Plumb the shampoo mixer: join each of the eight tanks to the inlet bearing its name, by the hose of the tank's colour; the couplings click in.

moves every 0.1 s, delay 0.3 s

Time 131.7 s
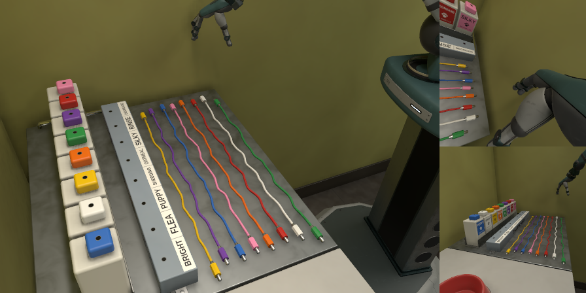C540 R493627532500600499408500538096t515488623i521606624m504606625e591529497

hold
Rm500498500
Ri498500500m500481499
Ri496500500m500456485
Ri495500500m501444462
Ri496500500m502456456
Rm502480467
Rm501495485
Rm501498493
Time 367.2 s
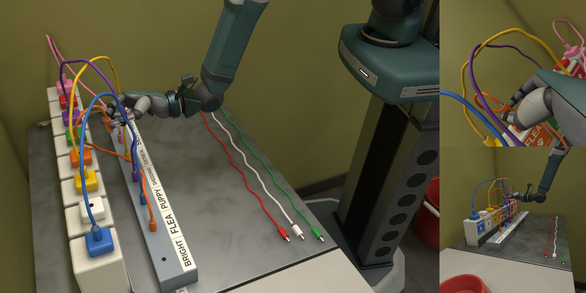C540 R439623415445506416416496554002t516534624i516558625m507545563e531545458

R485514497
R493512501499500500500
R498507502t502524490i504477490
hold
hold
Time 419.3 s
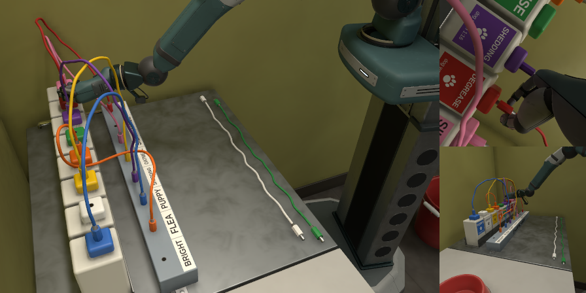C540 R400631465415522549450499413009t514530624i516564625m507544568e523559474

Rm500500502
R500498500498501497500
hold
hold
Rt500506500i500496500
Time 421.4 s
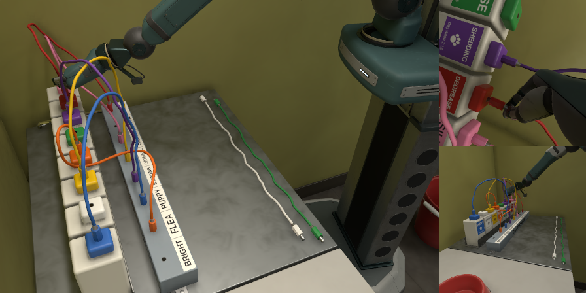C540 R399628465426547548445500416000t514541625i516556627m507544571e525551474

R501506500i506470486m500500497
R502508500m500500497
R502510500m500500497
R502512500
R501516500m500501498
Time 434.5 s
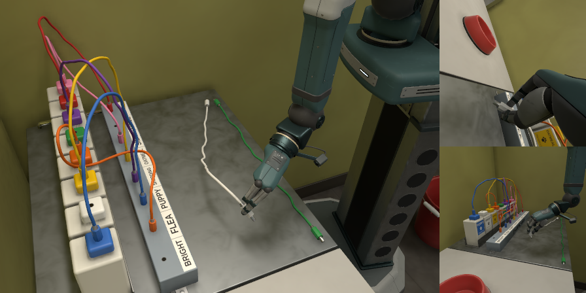C540 R515657387451586485465465413002t516535624i515560626m507545564e556533431

R483495498509493516500
R481496496509494516500
R480497494509494516500
R477498491509494516500
R474498486509494516500
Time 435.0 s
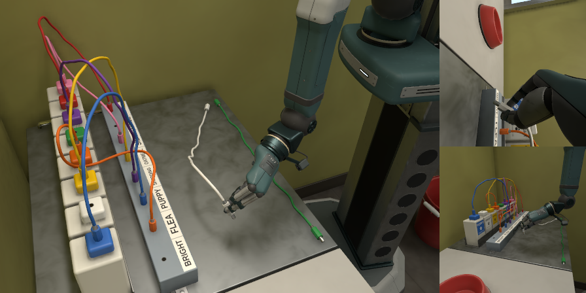C540 R505654386430571489486472405002t516535624i515560626m507545564e554535431

R468500479509494516500
R464502472509495516500
R463505468508495514500t501515495i503485494m500500499
R465506468507496513500t501517494i503482493
R470508472506497510500t501520493i504480492
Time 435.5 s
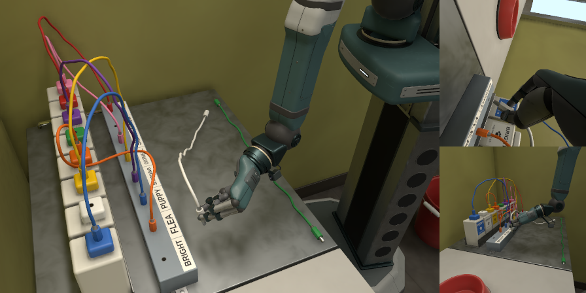C540 R491653378414550491503486401002t516535624i515560626m507545564e551541430

R476511477504497508500t501522491i504478491
R486513485502498505500t501525489i504476489
R495514492501499502500t502526489i502474488
R500509497t503522491i498477489
Rt505514495i499484494
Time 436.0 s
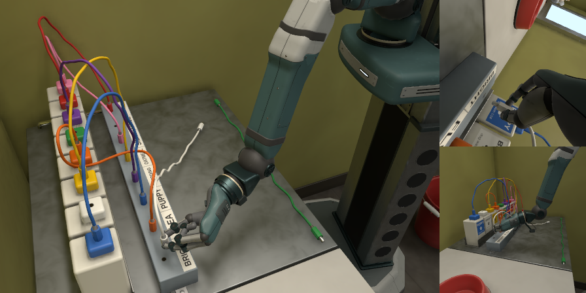C540 R475657364406533489510498401001t516536624i521559626m507545563e547555427

R501500500500500500500t506511497i501488496
Rt505512496
R500500500
Rt501513496
hold
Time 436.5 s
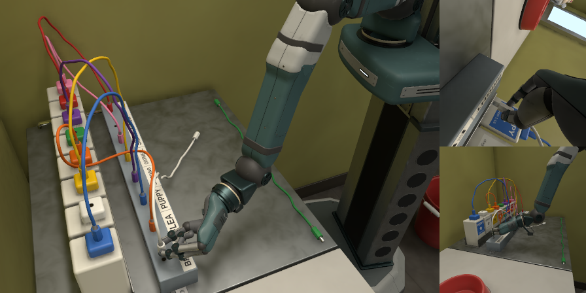C540 R474660363406533489511498401002t516535624i516559626m507545563e547560426

hold
Rt499513496
R500500501502499501500
R501501502507498502500
R501501502508498502500
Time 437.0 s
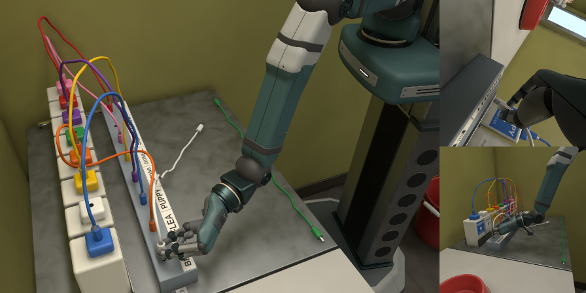C540 R474660363406533489511498401002t518535625i516559626m507545563e547560426

hold
R500500501
R500500501501500500500t498513496
hold
R500499500
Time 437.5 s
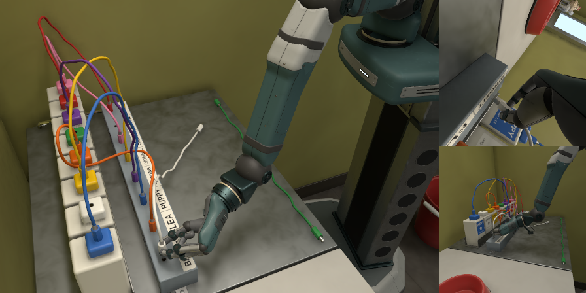C540 R474660364406531490513506401002t518535625i516559626m507545563e547559426

hold
hold
hold
R500502499
R500504498
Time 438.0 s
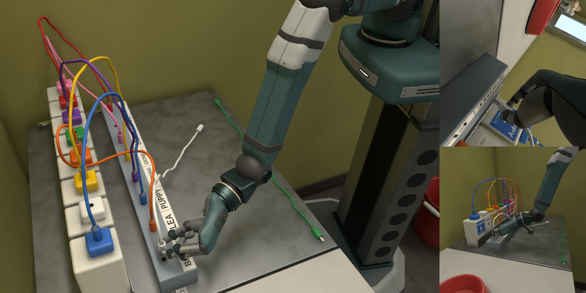C540 R474660364406531490513507401002t517535625i516559626m507545563e547559426

R500504498
R500504499
R500504500
R500505500
hold
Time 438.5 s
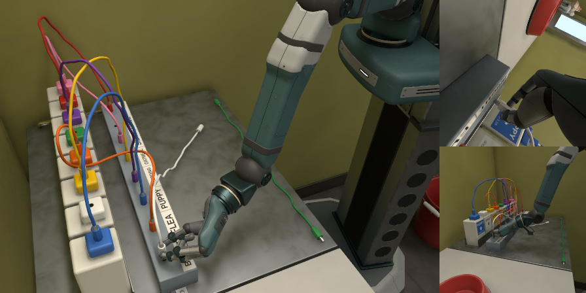C540 R474661363406531489513507401002t517535625i516559626m507545563e547560425

R501502500500500500500
Rt500515495i503485495
R500501501t500518493i503483493
Rt501521492i504480492
Rt501523491i504478491
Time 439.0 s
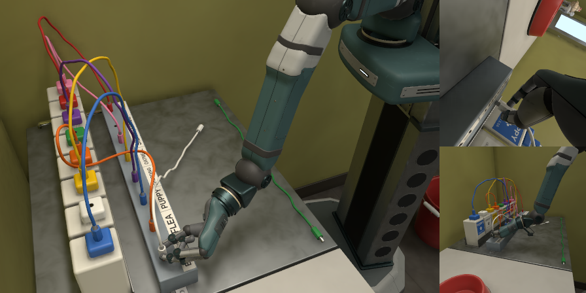C540 R474663363406531489514507401002t516535625i516560626m507545563e547562425

Rt501524490i504475489
Rt501525489i501473488
Rt503524490
Rt508521492i501476490
Rt509514495i502484494
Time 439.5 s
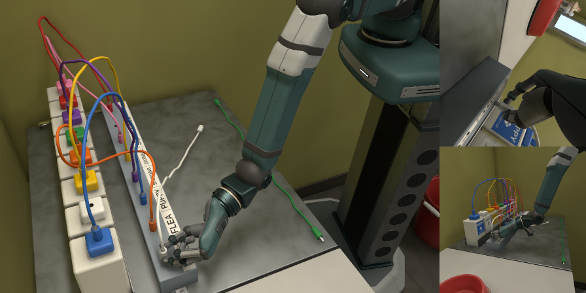C540 R475663363406531489514507401000t513538624i522560626m507545563e547562425

Rt509511497i502487496
hold
Rt505512496
hold
hold
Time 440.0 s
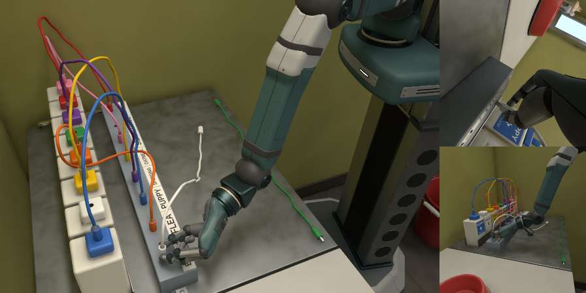C540 R474663363406531489513507401002t514535624i515560626m507545563e547562425

hold
hold
R500497500
R500494500
R500493499
R500494500
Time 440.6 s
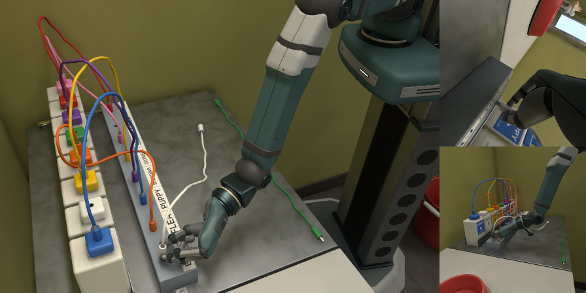C540 R474663363406531489513507401002t515535624i515560626m507545563e547562425

R500496500
Rt500513496
hold
hold
hold
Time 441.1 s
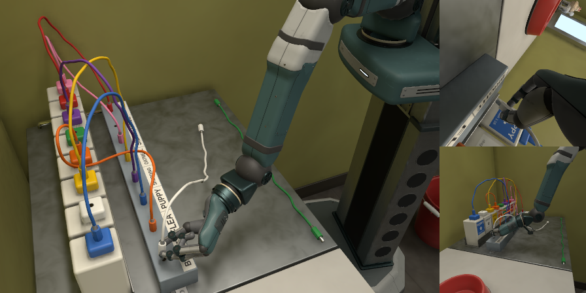C540 R474660363406531489513507401002t517535624i515560626m507545563e547559426

hold
R500499501
hold
hold
hold
R501502501505499498500
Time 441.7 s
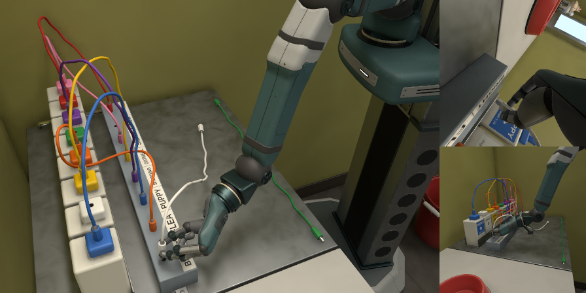C540 R474660363406531489513507401002t516535624i515560626m507545563e547559426

R501503501510498496500
R501503501509499496500t501514495i503485495
R501504501t500513496i502487496
R500504500
R500504500500500500500
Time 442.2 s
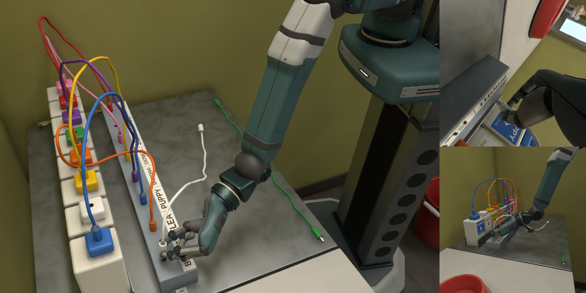C540 R475661364407535491515515402002t516535624i515560626m507545563e547557426

R500504500i502486495
R500505500
R500503500
hold
Rt502516495i503484495
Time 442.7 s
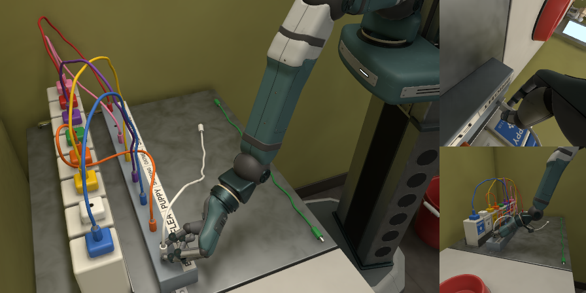C540 R475663364407536491515516403002t516535624i515560626m507545563e547558426

Rt502518493i503482493
Rt503521492i504479492
Rt503523491i504476490
Rt504525490i505474489
Rt503525489i503473487
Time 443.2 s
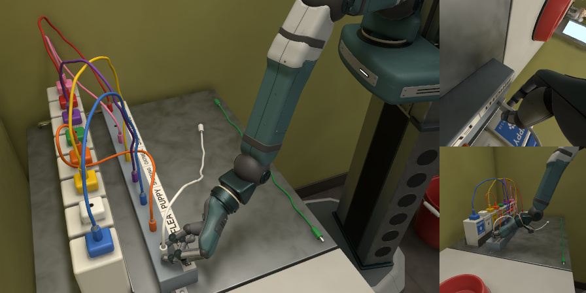C540 R475663364407536491516516403002t515536624i515560626m507545563e547559426

hold
Rt504525489i505473488
hold
hold
hold
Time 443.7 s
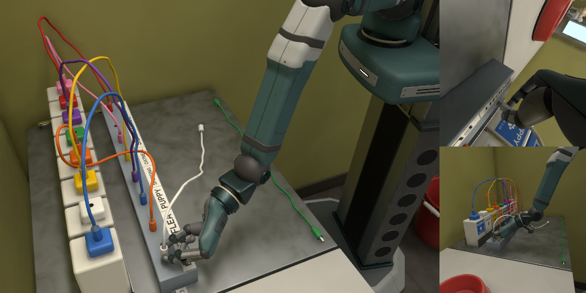C540 R475663364407536491516516403001t515536624i515560626m507545563e547559426

hold
hold
hold
hold
hold
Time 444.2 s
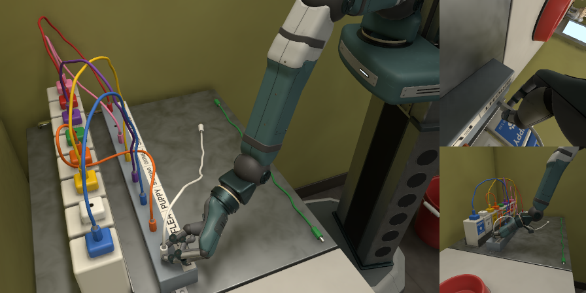C540 R475663364407536491516516403001t515536624i515560626m507545563e547559426

R498500500502501496500
R497499499503501493500
R497501499503501494500
R499504500t504522491i505476490
R500506501t504524490i505474489
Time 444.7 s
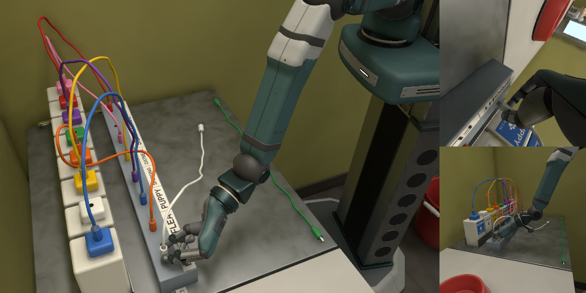C540 R475663363408539492515517403001t515536624i515560626m507545563e547558426

R500508501t505525489i505473488
R499509501
R499510501
R500510501
R500511502
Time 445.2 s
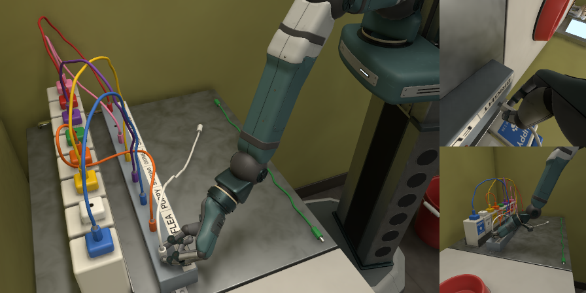C540 R474665363410542494515518403001t514536624i516560626m507545563e547558426

R500511502
Rt505525490
R500505502
R499500502
R499498502
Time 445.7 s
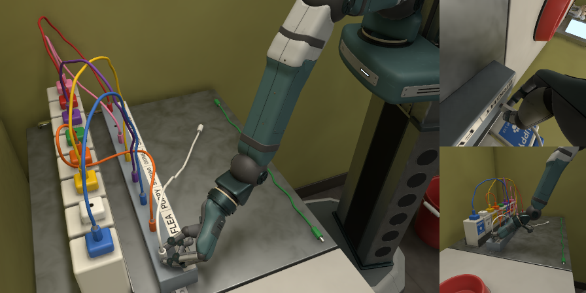C540 R474665363409542493515517403001t512537624i516560626m507545563e547559426

hold
hold
hold
hold
R500500500500500500500
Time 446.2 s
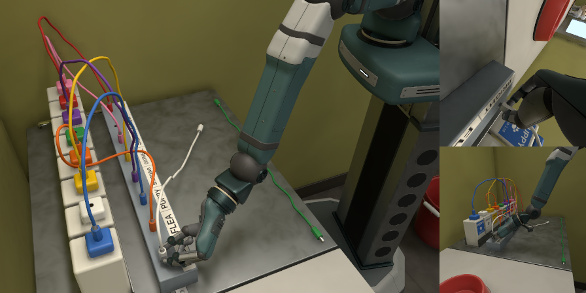C540 R474665363410543494515518403001t514537624i517561626m507545563e547558426

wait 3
Rt502515495i502483494
Rt500503499i500497499
Rt500498500i500502500
Rt500496500i500504500
Rt501494500i500505500m500500502
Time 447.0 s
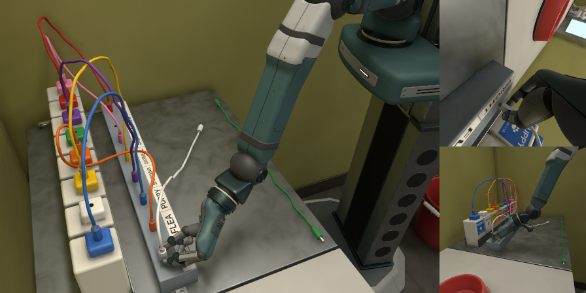C540 R474665363410543494515518403002t514536624i517561626m507545563e547558426

Rt501494500i499504499m500499506
Rt501496500i499501499m500498507
Rm500499507
R499498500498501499500t501500500m500500503
R498493501494503498500i500499500m499500502
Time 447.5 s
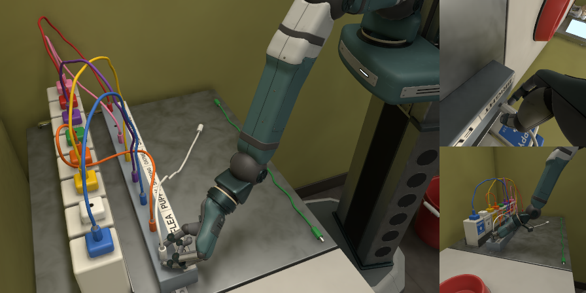C540 R474665363410543494515518403011t514529624i516566626m507544566e547558426

R497488501490505497500m499500502
R496485500487506496500
R497487500489505497500m500500502
R498493500494503498500m500500502
Rm500501502
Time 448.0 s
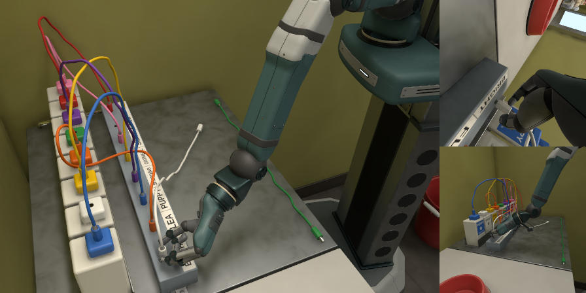C540 R474662363411545494511508401011t515529624i516566625m506543572e547556426

hold
hold
hold
hold
hold
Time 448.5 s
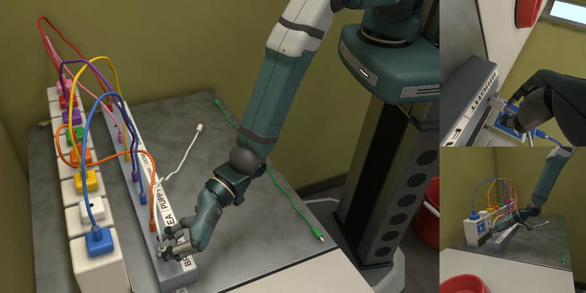C540 R473659363412547493507500400011t515529624i516565625m506544574e547555427

hold
hold
hold
hold
hold
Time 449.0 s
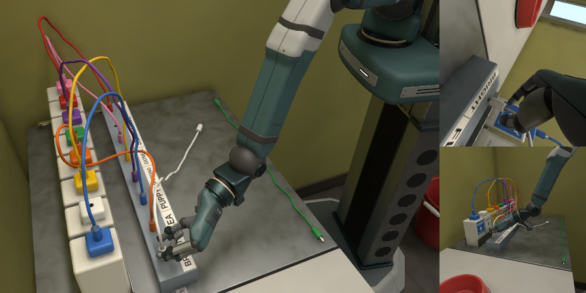C540 R473659363412547493507500400011t515529624i516565625m506544574e547555427

hold
hold
hold
hold
R500499502t500504500i500496500
hold
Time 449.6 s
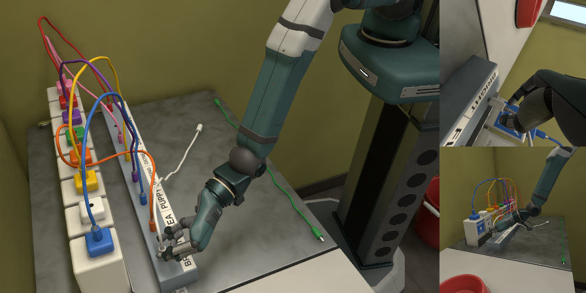C540 R473659363412547493507500400011t515529624i516565625m506544574e547555427

R500499502t500504500i500496500
Rt500504500i500496500
Rt500504500i500496500
Rt500504500i500496500
Rt500504500i501495500
Rt500504500i501495500
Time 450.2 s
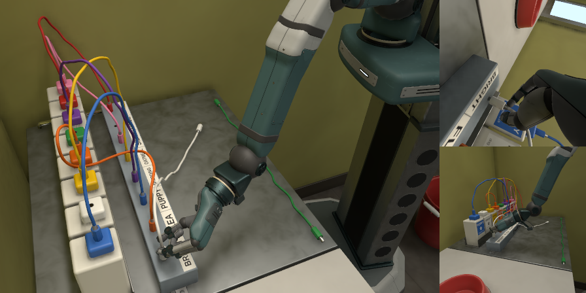C540 R473659364412547494507500400003t515534624i516560625m506544574e547555427

R500500499t500504500i501495500
R501501498t500505500i499500500
R501503498t500504500
R500504499t501510497i502490497m500500499
R500504500500500500500t502516494i503481494m500500497
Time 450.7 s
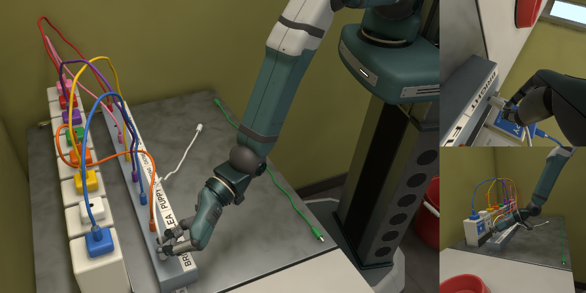C540 R473659363412547494507500400000t515537625i516556626m506544574e547554427

Rt504523490i505473489
Rt504527487i505471486m500500497
Rm500500497
Rt505527488m500500497
Rm500500497
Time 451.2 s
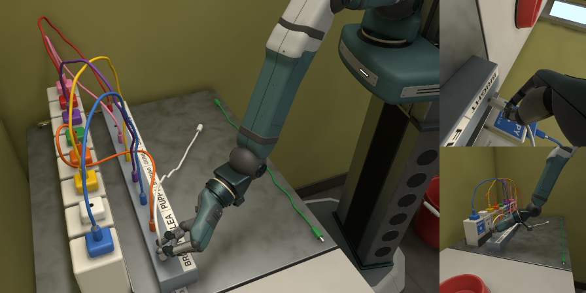C540 R473659363412546493507500400000t513539625i516555626m506544572e547555427

Rm500500497
R501504500m500500497
R501505500
R501507500m500500497
R501510500
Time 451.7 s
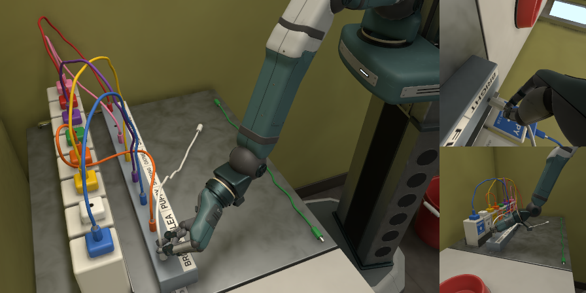C540 R473659363412546493507500400000t513540624i517554626m506544567e547555427

R501512500
R502515501i505473487m500501498
R502518501
R502521502
R502524502
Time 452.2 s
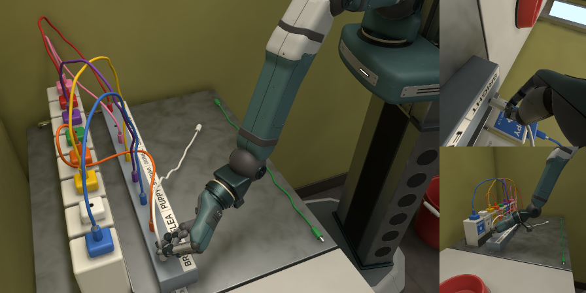C540 R473660363411546493508499400000t511542623i517554626m506544564e547557426

R501525502
R502526502
hold
R502519502
R502506502
